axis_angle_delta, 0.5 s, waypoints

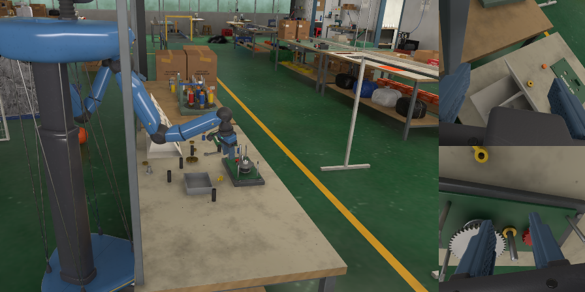R 248 -677 918, 25 -6 -97, 58 81 10, 40. L 581 5 1158, 77 -33 -54, -22 -94 25, 94. Base. Camera -1339 -1138 1621, 88 28 -37, 32 -95 3

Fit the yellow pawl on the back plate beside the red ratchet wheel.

right position: -3.5 1.5 -4.1; rotation: -0.11 0.27 0.96 42.3
left position: 0.0 -0.1 -0.1; rotation: -0.59 0.81 -0.01 0.4
base: 0.0 0.0 0.0
